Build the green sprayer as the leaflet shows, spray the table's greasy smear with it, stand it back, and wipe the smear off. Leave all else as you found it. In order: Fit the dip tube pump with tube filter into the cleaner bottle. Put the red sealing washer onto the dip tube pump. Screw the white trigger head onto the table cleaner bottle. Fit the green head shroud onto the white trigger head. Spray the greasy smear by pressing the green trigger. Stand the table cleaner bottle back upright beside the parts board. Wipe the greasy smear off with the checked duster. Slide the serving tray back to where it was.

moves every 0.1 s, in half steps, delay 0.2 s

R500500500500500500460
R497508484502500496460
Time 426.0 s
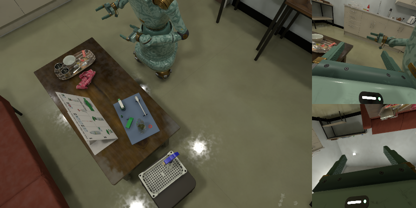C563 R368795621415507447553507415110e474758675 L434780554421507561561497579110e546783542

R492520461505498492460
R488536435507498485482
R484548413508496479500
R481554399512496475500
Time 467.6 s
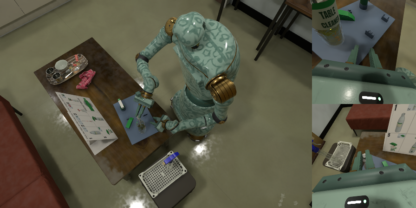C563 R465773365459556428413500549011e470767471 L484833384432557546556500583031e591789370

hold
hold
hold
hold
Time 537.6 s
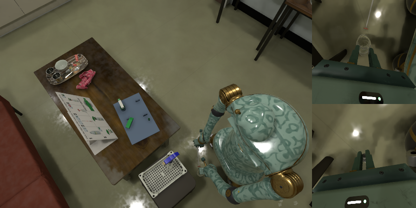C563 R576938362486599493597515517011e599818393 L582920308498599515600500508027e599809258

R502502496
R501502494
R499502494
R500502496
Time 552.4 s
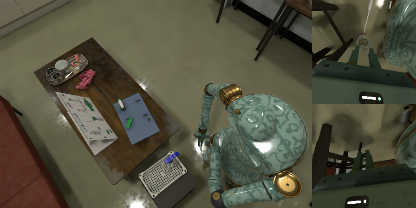C563 R577907355491577436598517506011e588803427 L582863317500600498600500508028e571781252

R500492500492500499500 L503474484
R500488500488500499500 L502472482504500500500
R500486502486500499500 L502468480504500502500
R500486500486500499500 L502464478504500502500
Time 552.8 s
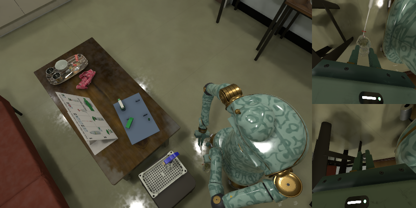C563 R577906355491574433598517505011e587802427 L582858314500600499600500508028e570777248

R500486500486500499500 L504464478504500500500
R500486500486500499500 L502466476504500500500
R500486498486500499500 L502466476
R502486498486498499500 L502466478504500500500
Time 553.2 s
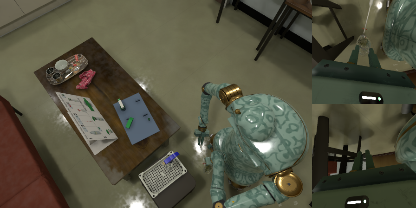C563 R577903355491566426599517503011e584802428 L582850309500600503600500508028e571772240

R500486498484500499500 L502466478
R500486498486500499500 L504466478504500502500
R502486498486500499500 L504466478504500502500
R502486496486500499500 L502466478504500500500
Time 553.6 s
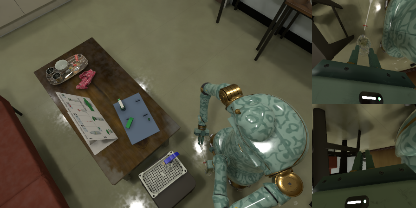C563 R577900355492558419599516502011e582802427 L583843304500600506600500508028e572767232

R501484494486500499500 L502464478504500500500
R501484494486500499500 L502464478504500500500
R500486496486500499500 L504466478504500500500
R500488496486500499500 L502472480
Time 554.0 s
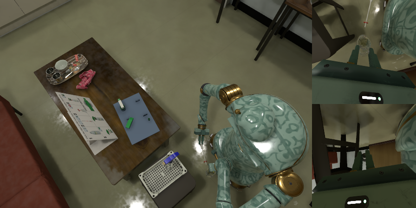C563 R577897354492549413599516500011e581802427 L583836299499600509600500508028e575762224

R502488496490500499500 L501476484502500502500
R502492496492500499500 L501482488502500502500
R500494498 L501486492502500500500
R500496498498500500500 L502492496
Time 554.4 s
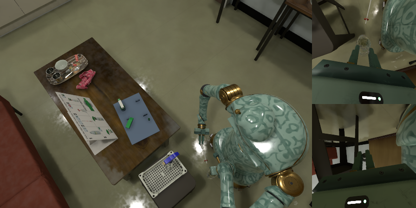C563 R577895353493541409599515499011e581803425 L583829294499599512600500508028e578757218

hold
hold
hold
R497478506 L496492502500498500490
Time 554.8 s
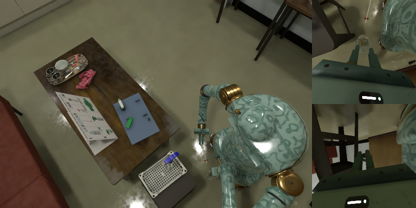C563 R577894353493538408599514498011e581803425 L584828293499599513600500508028e579756216

R493458513498500500500 L492486505500496500500
R489446515 L490482505502494502500
R487440515 L490482505502494502500
R487438515 L490482505500494500500
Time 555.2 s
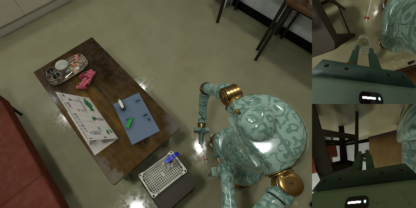C563 R577890354493539408599515498011e580800429 L583827294499599513600500510027e579755216

R487438517496500500500 L490482505500494500500
R487436517e479452534 L490482505502494500500
R487436515 L490480505502494502500
R487438515496498500500 L490482505500496502500
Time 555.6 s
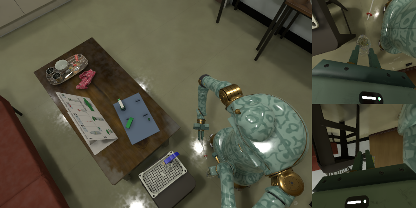C563 R574877358493538408599515498011e577790438 L580823295498599513599500514027e578753217

R487438517 L491482507500496500500
R487438517 L491482507502494500500
R487436515 L490482505502494502500
R487436515496500500500 L490482505500494500500
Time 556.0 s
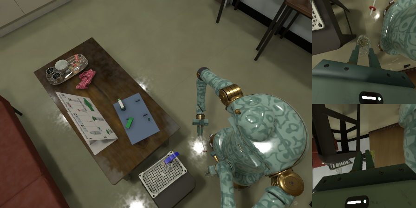C563 R571863361493537407599514498011e573778445 L578819296497599514598500518027e577752217

R487438517 L490482505500494500500
R487438517 L488482505502494502500
R487438515 L490482505502494502500
R487440515496500500500 L492482505500494500500
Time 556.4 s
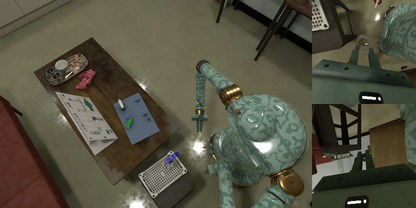C563 R568850365493536407599514498011e571766450 L576816297497599514597500523027e577750217

R489442515 L492484505500496500500
R491450513 L492486505500496500500
R493460511498500500500 L492488505502496500500
R497478506 L496492502
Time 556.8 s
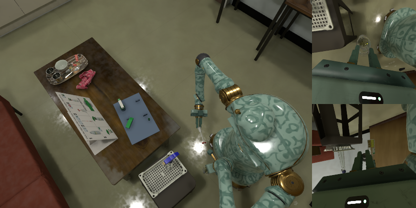C563 R565836369493534406599514498011e569753453 L574812298496599515596500527027e576749218

R498492502
hold
hold
L502496500
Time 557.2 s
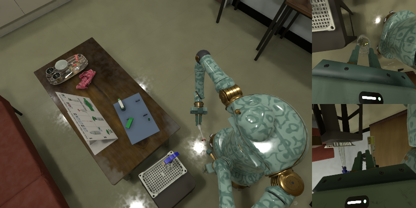C563 R564831370493534406599514498011e568747453 L573811298496599516596499529027e576748218

R500490500e504492502 L502488500498500502500e502486502
R500474500e508478503 L500472500e510470503
R502458502500500502500e514464505 L502456502e518458502
R502448500e517454507 L502448502e522452500
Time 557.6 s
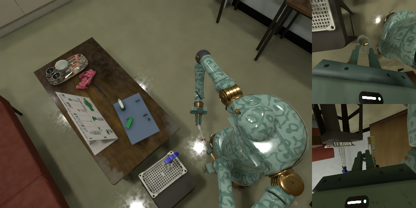C563 R564830370493534406599514498011e568747453 L573810298495599515596500529027e576747218

R502448500e517454507 L500446500500500502500e522450500
R500456500e514462505 L500454500e522456500
R500460500e516466505 L500460500e522458502
R502460500e519468506 L502460500e522456502
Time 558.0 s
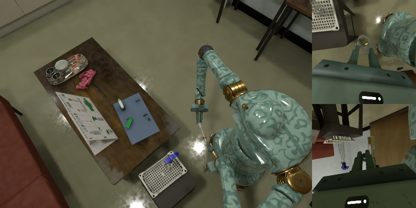C563 R564820370493534406599515498011e572737455 L573800299495599515596501528027e581737219

R502458500e519466506 L502458500e522454502
R502458502e519464506 L500458500e522456502
R500464502e521472506 L500464500e522460504
R502478500500500498500e520484504 L500476500500500498500e518470502
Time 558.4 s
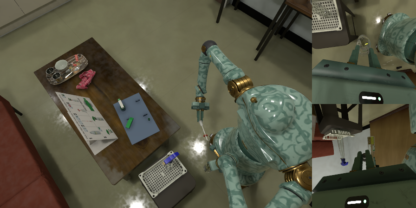C563 R564811370493533406599515498011e576729456 L573791298494599515596501528027e585727219

hold
hold
R498498500
hold
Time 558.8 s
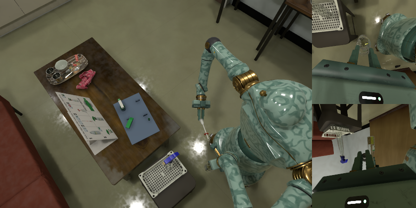C563 R565806370493533406599514498011e579725457 L573786299496599515596500528027e589721220

L502496500
B500499500
B502495501
B504488502
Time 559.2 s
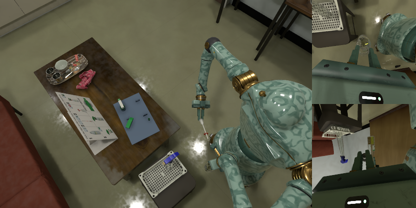C563 R564806370493533406599514498011e579725457 L573786298496599515596500528027e589721220

B505479502
B507471503
B510465505
B512458506
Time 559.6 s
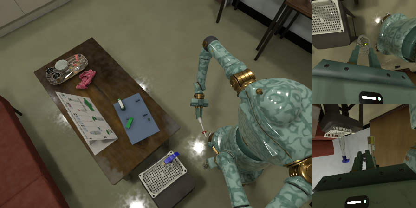C563 R561806374494534406599514498011e575725461 L570786302495599515596500529027e586721224

B514452506
B515447507
B516442508
B517438508
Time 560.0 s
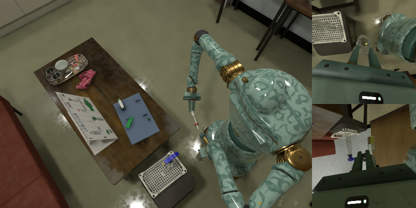C563 R550806388495534406599514500011e562725475 L559786316495599515595500530027e577721238

B519435508
B519434509
B519433509
B519432509
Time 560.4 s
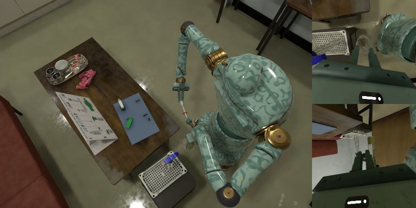C563 R532806408497533406599514502011e543725495 L544786336495599515595500533027e563721259

B519433509
B518435509
B517439508
B517442507
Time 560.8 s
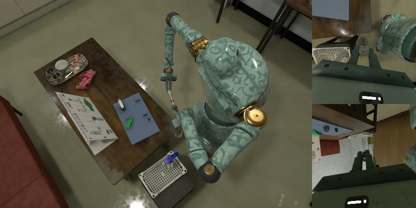C563 R512806429500533406599514505011e520725516 L526786358494599515594500535027e548721281

B515448506
B513453506
B511459506
B509466505
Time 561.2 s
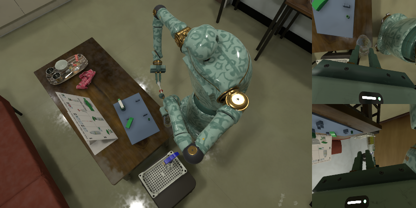C563 R494806447502533406599514507011e501725534 L510786376494599514593500537027e533721299

B508473503
B506481502
B503489502
hold
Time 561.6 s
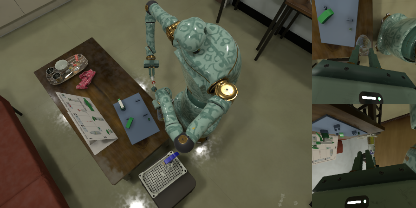C563 R484806457504533406599514509011e489725545 L500786387494599514592500539027e525721311

hold
hold
hold
L477498484500494500500
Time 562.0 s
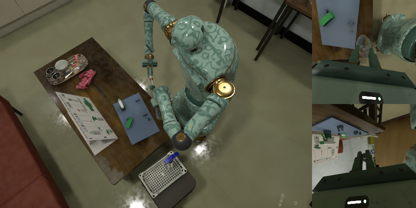C563 R482806459504533406599514509011e487725547 L498786389494599514592500539027e523721313

L451500468500488500500
L438502457500484500500
L432502456500482502500
L430500454500482502500
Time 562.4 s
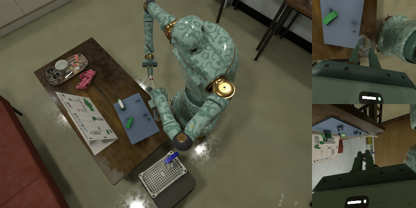C563 R482806459504533406599514509011e487725547 L493786385494599514590499543027e524721312

L430500452500482502500
L432500454500482502500
L434502456500482502500
L449510466500486500500
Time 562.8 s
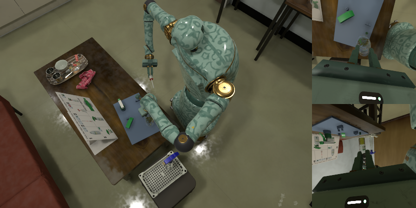C563 R482806459504533406599514509011e487725547 L478787375492599514584499555027e525721311

L466520479498492500500
L483526489498496502500
L494526497
L500516498
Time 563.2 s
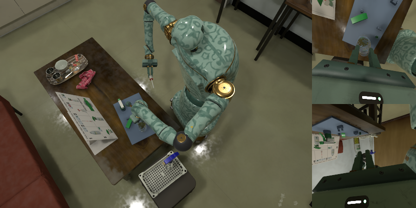C563 R482806459504533406599514509011e487725547 L466790368491599513578499563027e524723313

hold
hold
hold
hold
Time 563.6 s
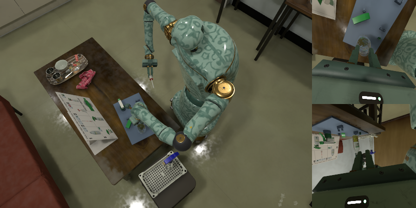C563 R482806459504533406599514509011e487725547 L465794367490599512577500564027e524725313

hold
L502496502
hold
hold
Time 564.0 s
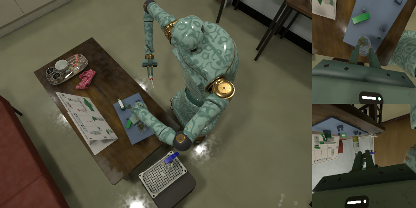C563 R482806459504533406599514509011e487725547 L465794367490599512577500564027e524725313

hold
R487506487499498510500 L502502502
R471512472498496522500 L502508502
R463514463498496528500 L502510502
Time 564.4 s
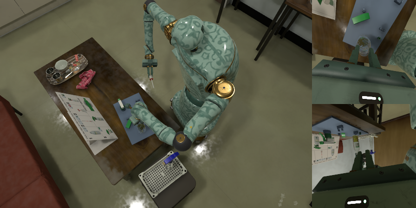C563 R482806459504533406599514509011e487725547 L465794367490599512577500564027e524725313

R460514461497496530500 L502508500
R460512461497494530500 L502504500
R460512459499494530500 L502502500500500500535
R462510457499496530500
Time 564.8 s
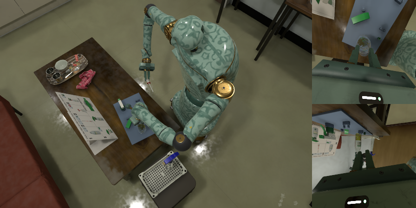C563 R474809452501532405594533512011e487734546 L466796367490599512577500564027e524726313

R462508457497496532500
R462506457497494532500
R462504455497494532500
R464502455497494532500 L502486500
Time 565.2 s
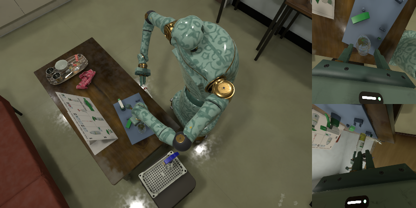C563 R466812442498529404583554515011e487744542 L466796367490599512577500564062e524726313

R466500455497494534500 L502474500502500502500
R466498455497494534500 L506464499504498504500
R468498455497496532500 L514460497507498507500
R472496454497496532500 L530466493515496515500
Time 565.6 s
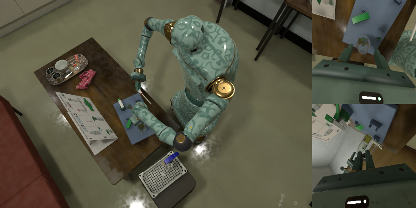C563 R458813433496526404568572517011e485753536 L466794367489599512577500564062e524725312

R474494454497494534500 L543478490522494520500
R476494454497494534500 L549486488526494524500
R478494456497494532500 L549490490529494528500
R482494457497494532500 L551490489531494527500
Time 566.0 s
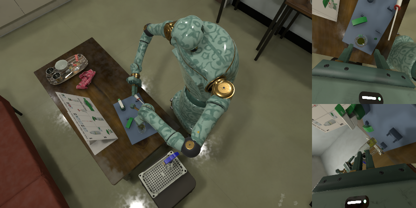C563 R451812422494522403543588517011e483760529 L472787366478595522575501566062e535725304

R489496461497494532500 L551490487528494526500
R495500466497496530500 L549492488526494526500
R498500472498496526500 L545494490526494524500
R500500476498496522500 L539494491524494520500
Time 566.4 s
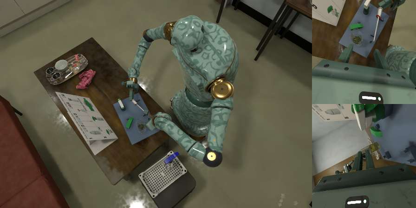C563 R447811412494518402519597517011e482766521 L482785363459582539571502570062e560732295

R502500478498496522500 L535494491520496518500
R506502481498496522500 L530496495518498517500
R508502481498496522500 L524496496515496513500
R508502481498496520500 L518500496511496509500
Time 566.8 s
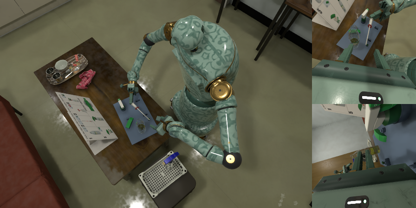C563 R447812406494515401500599515011e483770517 L491783361445567550568501574062e580732294

R509502483498496518500 L512504497507498505500
L506504497502500504500
R502500498500500504500
hold
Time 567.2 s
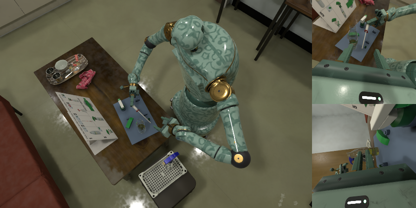C563 R448812402495512401484598513011e484774513 L495783360439558554566500575062e588731294

hold
hold
hold
R502500502
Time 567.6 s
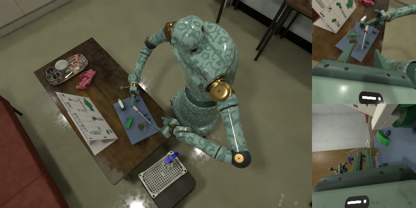C563 R449812402495513401482597513011e484774513 L495784360438557554566500575062e588731294

hold
R500498502
hold
hold
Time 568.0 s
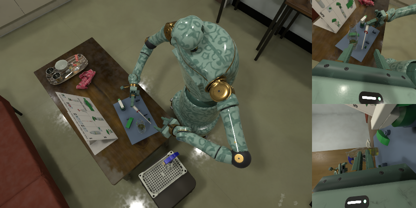C563 R449812402495513401482598513011e485774513 L495784360438557554566500575062e588731294

hold
R504500498502500502500
R506504497505500506500
R506506497507502509500
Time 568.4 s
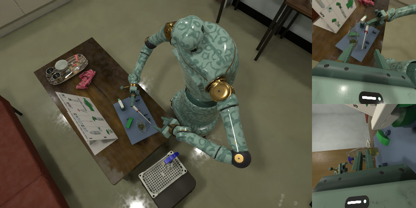C563 R449812402495513401482598513011e485774513 L495784360438557554566500575062e588731294

R506508495509502509500
R506510495509500509500
R506510495509500509500
R506508495509500509500
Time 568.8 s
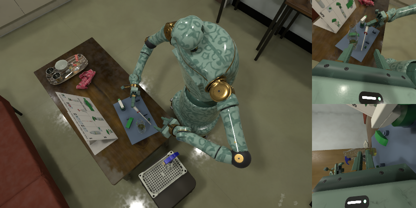C563 R450814401493517402477596518011e484774513 L495784360438557554566500575062e588731294

R506506495507500507500
R504502498505498506500
R504500498
R502500500502500502500
